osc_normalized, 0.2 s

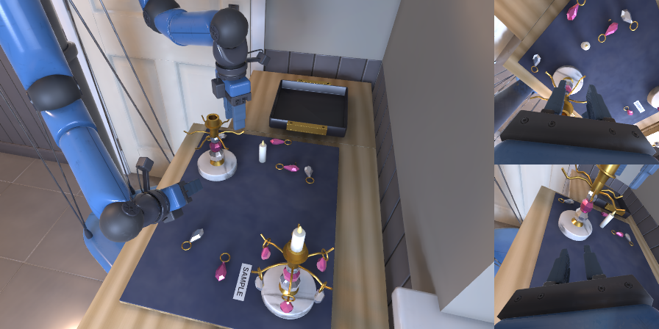R 387 -258 75, 22 85 -48, 84 9 53, 29. L 461 -101 178, 2 -1 -100, 61 -79 2, 40. Base. Camera 634 -731 668, -16 69 -71, 98 22 0

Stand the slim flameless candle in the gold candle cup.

[0.035, -0.066, 0.001, -0.135, -0.418, 0.290, 0.11, 0.044, 0.004, 0.004, -0.138, -0.056, 0.543, 0.15, 0.000, 0.000, 0.000]
